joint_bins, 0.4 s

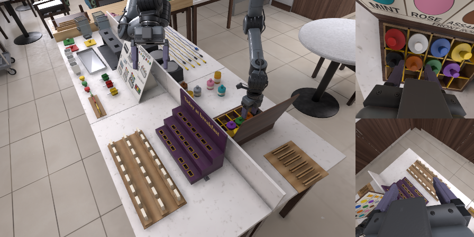R joints 30 20 -37 117 57 -101 -16, 571 -180 508, 65 0 -76, 0 -100 0, 94. L joints -6 2 -1 85 -9 -78 43, 379 246 85, 0 0 -100, 55 -83 0, 54. Torso joints 776. Base. Camera 1192 -8 922, -67 -10 -73, -8 99 -6

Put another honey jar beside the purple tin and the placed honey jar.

128 128 128 128 128 128 128 255 108 136 98 163 140 121 140 148 128 128 128 128
